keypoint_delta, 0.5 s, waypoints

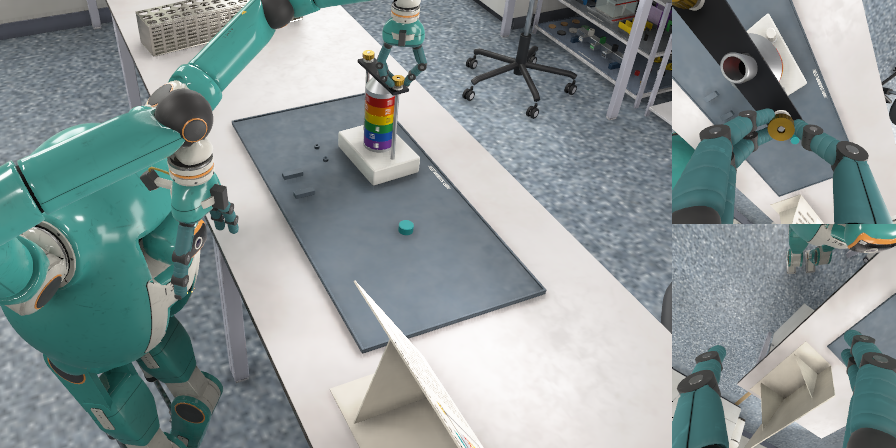R -184 741 792, 0 100 0, 33 0 94, 126, tips 0 -75 146, 12 74 147, -12 74 147. L 153 831 1467, -1 100 0, 99 1 -16, 17, tips 0 17 144, 12 -18 146, -12 -18 146. Base. Camera 1108, 1 65 76, 100 -1 0

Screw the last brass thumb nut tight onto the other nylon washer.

R500500501501501499501501499 L499499500471500485534501517t500478489i500520492m500518493 B500500500
